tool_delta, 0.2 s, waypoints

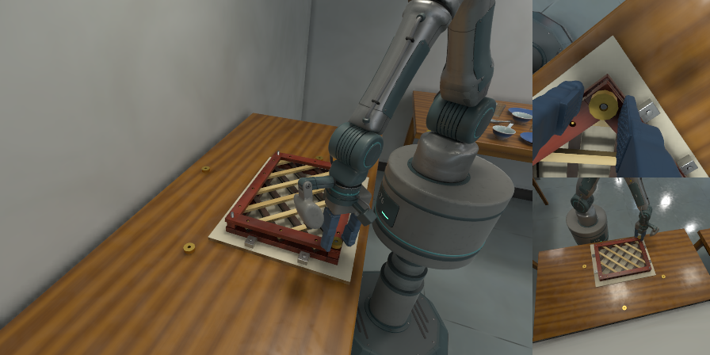R 152 504 480, -8 100 -3, -96 -8 -28, 41. Base. Camera 576, 1 56 83, 100 -2 0

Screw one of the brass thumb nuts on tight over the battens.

R509499500501505444500 B500500500
